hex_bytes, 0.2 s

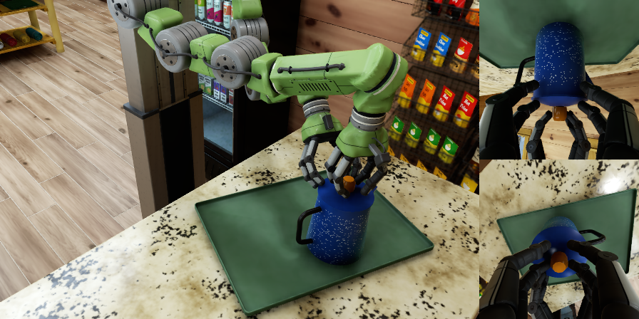R 243 532 649, 0 100 0, -98 1 -21, 24, tips 19 -20 146, 18 20 146, -18 22 147, -18 -22 147. L 223 565 715, 22 66 -72, 96 -1 28, 63, tips 18 40 146, 18 -39 146, -18 -40 146, -18 40 147. Base. Camera 730, 1 59 81, 100 -2 0

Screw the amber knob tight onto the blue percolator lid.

7E286180280A802D67CE78008008008008008008008008008008008008008008008008008007FC800800800800800800800800800800800800800800800
